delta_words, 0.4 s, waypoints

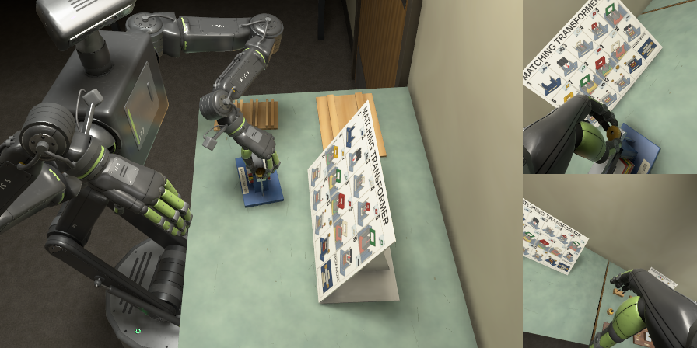R -228 735 539, 0 100 0, 98 0 -19, 96, tips 15 -12 123, 21 106 124, 4 106 125, -13 107 122, -28 104 102. L -73 1113 941, 0 100 0, -95 0 32, 19, tips 16 -29 124, 25 -62 126, 6 -62 125, -10 -40 63, -21 -39 56. Base. Camera 1234, -5 77 64, 100 6 0

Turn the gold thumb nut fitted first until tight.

R right 0 tipaway 0t500500500i500500500 L right 1 cw 16 close 15t503466486i496518493m500514493r500500496l500499497 B500500500
